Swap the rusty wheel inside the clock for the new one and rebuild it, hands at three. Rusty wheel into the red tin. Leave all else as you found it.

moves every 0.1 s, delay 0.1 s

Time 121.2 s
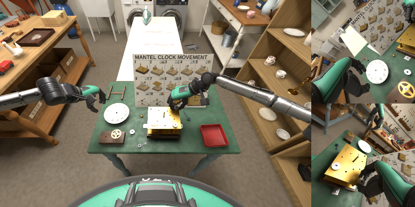C551 R525629344500600501400500501017t515529624i524561625m506561625r490541557l479541552e595562282 L437612334500600500474500403036t515479624i523428625m506428625r490460566l478460560e374539251 E500552

R499498500500460500500t500503499i500498499m500498499l501500500
R499499501500486500500t500499500i500501500m500501500r500499501l500499501
R500499501500520500500i500502500m500502500r500499501e517498491
R501499500500546500500t499499500i500502500m500503500
R502500499499555500500t499499500i500502500m500503500
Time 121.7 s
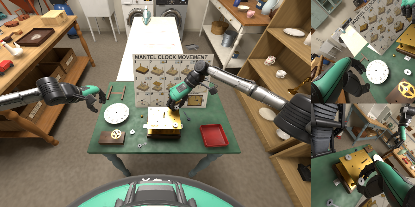C551 R525628344500600501403500476021t516527624i524563625m506563625r490541558l478541552e594561283 L437612334500600500474500403036t515479624i523428625m506428625r490460566l478460560e374539251 E500552

R501499499499553501500t500496500i500505500m500506500r500500501l501500501
R499500499500550501500t500497500r500500504l500500503e523502476
R498500499500548501500t500498500r500499504l500499503e512517474
R498500500500548501500r500498503e500533471
R500499501501551500500i499501500r500500502l500500502e488545470
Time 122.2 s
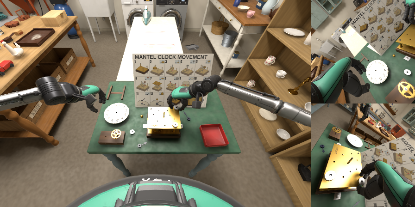C551 R525628343499600499420500561030t515524624i524568625m506569625r490540561l478540555e603567270 L437612334500600500474500403036t515479624i523428625m506428625r490460566l478460560e374539251 E500552

R502500501501555499500r500500502l501500502
R502500501500560499500r500500502
R501499502500563500500r500500502l500500502
R500500501501565500500r500500502l500500502
R501500501500565499500
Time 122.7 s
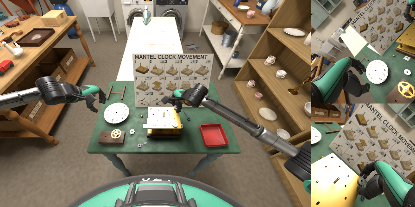C551 R525628344498600500507501600030t515524624i523569625m506569625r490539564l478540558e588585264 L437612334500600500474500403036t515479624i523428625m506428625r490460566l478460560e374539251 E500552

R501500500500565499500t500505500i500495500m500495500r500501502l501499502
R500500500499565499500
R499500499499551498500t500505500m500495500
R499499499499527498500t500499500i500495500m500495500
R501499499500509498500t500499500i500495500m501500500
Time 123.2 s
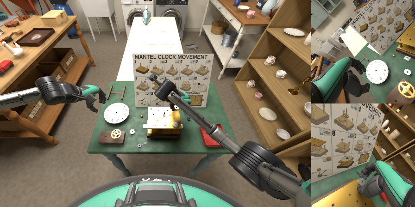C551 R525628344499600500588501547021t515528624i523564625m506564626r490540566l479539560e562591270 L437612334500600500474500403036t515479624i523428625m506428625r490460566l478460560e374539251 E500552

Rt500498500i500495500
Rt500502500i500499500m500498500
Rt501507499i500498499m499496499r500500498l500500499
Rt501510498i499497498m499495498r500500497l500500497
Rt500507498
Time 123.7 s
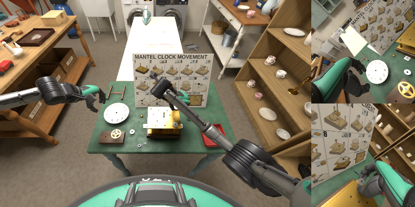C551 R525628344500600501589500546019t515528625i524562626m506562625r491540566l479539560e561591270 L437612334500600500474500403036t515479624i523428625m506428625r490460566l478460560e374539251 E500552

Rt500507498i499496498r500500497l501500497
R500500500500496501500t500508498i499494499m500495499r500500497l501501497
R500500500500476500500e526498494
R500499500500453500500r499500497l500500498
R501499500500439500500t501509498m500496498r499500497l500500498
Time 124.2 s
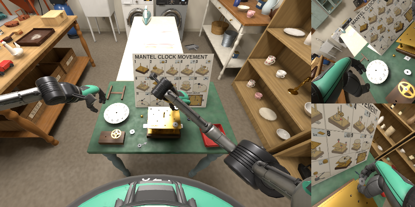C551 R525628344500600500577500563018t515529624i523561625m506562625r491540561l479540555e570590268 L437612334500600500474500403036t515479624i523428625m506428625r490460566l478460560e374539251 E500552

R500500499501436500500t501511497i499495498m500495498l500500498e563484486
R500500499501436500500t501512497i499494498r500501497l500501498
R500500499500437500500t500514496i499493497l500501498
R500499499500439500500m500494498
R500499499500442501500r500501499l500501499
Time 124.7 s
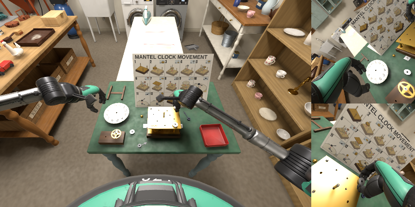C551 R525628343501600500469501595017t515529624i524561625m506562625r490541557l479541552e596579264 L437612334500600500474500403036t515479624i523428625m506428625r490460566l478460560e374539251 E500552

R500499500500446501500t500512497e521469513
R500499500500449501500
R501499500500451501500i499493498m500493497r500502499
R501499500500450501500
R500499501500448501500
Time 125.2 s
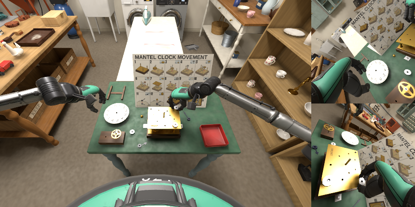C551 R525628343501600500410501543017t515529624i524561625m506562625r490542556l478541551e600569272 L437612334500600500474500403036t515479624i523428625m506428625r490460566l478460560e374539251 E500552

R500499501500444501500
R500499500500440500500t500511497m500494497
R500499500500453500500t500505499i499497499m500497499
R500499501499476500500t499500500i500501500m500501500
R500499501499510500500t500499500
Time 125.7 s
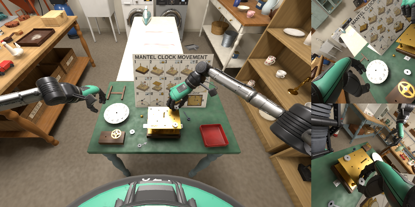C551 R525628343500600501409500459018t515529624i524562625m506562625r490543556l478541551e585567285 L437612334500600500474500403036t515479624i523428625m506428625r490460566l478460560e374539251 E500552

R500499500500540500500t499499500i500502500m500502500e531503477
R501500499500556500500t499498500i500502500m500503500
R501499499500558501500t500496500i500504500m500504500
R499500499500556501500i500505500m500505500r500498504l500499501e523511467
R498499500500556501500t500498500m500504500r500499503l500498505e507528465
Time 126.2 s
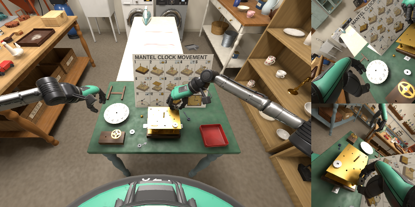C551 R525628344501600500405500530026t515525624i524566625m506566625r490543556l478541551e599569272 L437612335500600500474500403036t515479624i523428625m506428625r490460566l478460560e374539252 E500552

R499500501500556501500r500498507l500499504e494535467
R500500501500558501500r500500504l500499503
R501499501501559500500r500500504l501500502
R500500501501561500500r500500502
R500500502500563499500r499500502l501500502
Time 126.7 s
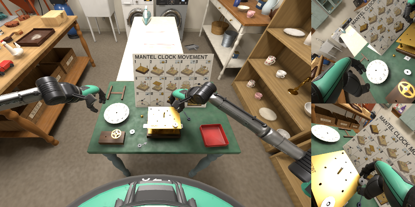C551 R525628344499600500483500599030t515524624i524569625m506569625r490541563l479540556e591585260 L437612335500600500474500403036t515479624i523428625m506428625r490460566l478460560e374539252 E500552

R500499502500564499500l500500502
R500499501500565499500t500503500i500498500m500498500r500499502l500499503
R500500500499565499500t500506500i500495500m500495500e434511516
R499500499499562499500
R499500499499542499500t501500500i500495500m500495500
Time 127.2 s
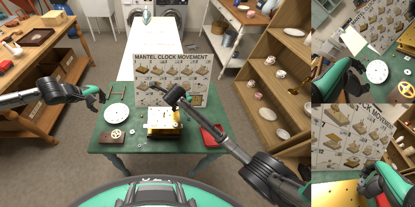C551 R525628344498600501580501560024t514527625i524565625m506565625r490540566l479539560e562594265 L437612334500600500474500403036t515479624i523428625m506428625r490460566l478460560e374539251 E500552

R499500499499519499500i500495500m500495500
Rt501499500i500495500m500499500
R500500499500498499500i500495500
R500500499500478499500t500502499i500499499m500498499
R500500500500455499500t500508498i499497498m500495498r500500499l500501499e547500487
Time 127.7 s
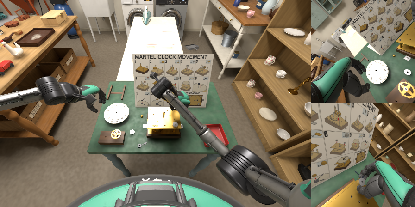C551 R525628344499600501587500549021t515526625i524561626m506564626r490540566l479539560e559593265 L437612334500600500474500403036t515479624i523428625m506428625r490460566l478460560e374539251 E500552

R500499499500440499500t501512497i499495498m500493498r500500497l501500497
R501499499501436500500t500512497
R501499499501436501500t500513497i499494499m500493498r500500497l501501497e562481489
R501499499500436500500t499513496r500500497l501501497
R500499499500437500500i498494498m499493497
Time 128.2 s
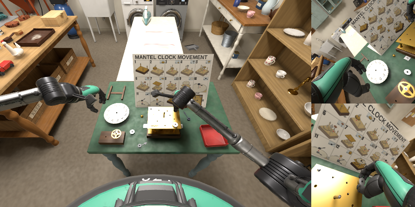C551 R525628344501600500492500600017t517529624i524560625m507562626r490540562l479540556e588587260 L437612334500600500474500403036t515479624i523428625m506428625r490460566l478460560e374539252 E500552

R501499500500438501500r500500497l500500498
R501499500500442501500
R502499500501445501500t499512497m500493497r500501497l500500498e513473522
R502499501500446501500
R502499501500446501500
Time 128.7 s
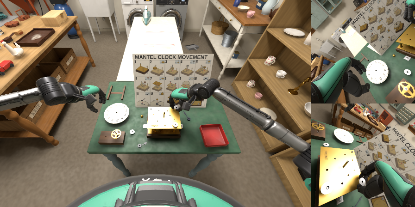C551 R525628343501600500412501547017t517529624i523560625m506562625r491541558l479540553e599573269 L437612334500600500474500403036t515479624i523428625m506428625r490460566l478460560e374539251 E500552

R501498501500444501500t498512497r499501498l500501499
R501499501500441500500
R501499502500443500500t498509498i500495499m500495498r500501499
R500498502500462501500t499502500i500499500m500499500r500500501l500499500
R500498501500489501500t500499500i500501500m500501500r501499501
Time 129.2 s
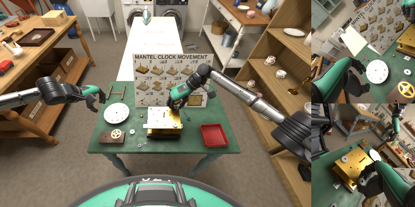C551 R525628343500600501407500463017t517529624i524561625m506562625r490542557l479541552e584569284 L437612334500600500474500403036t515479624i523428625m506428625r490460566l478460560e374539251 E500552

R500499501500523500500t500499500i499501500m500502500
R500500501500548500500t500498500i499502500m500502500l501500501
R501500500499560500500t500498500i500502500m500503500
R500499499500561501500t499496500i500506500m500506500r500500502l501500502e528512462
R499499500500559501500t499497500i500507499l500500503e509527459
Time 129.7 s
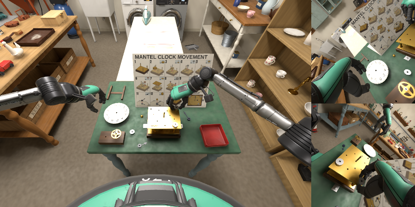C551 R525628344501600500405501532025t517525624i524565626m506566625r491541558l479540553e596574271 L437612334500600500474500403036t515479624i523428625m506428625r490460566l478460560e374539251 E500552

R499499500500559501500t499499500r499501504l500499503e494534461
R500500501500560500500i500502500r499500504
R501499501501561500500t499501500r499500504l500500502
R500500501501562500500i500499500r500500502l500500502
R501500501500563500500r500500502
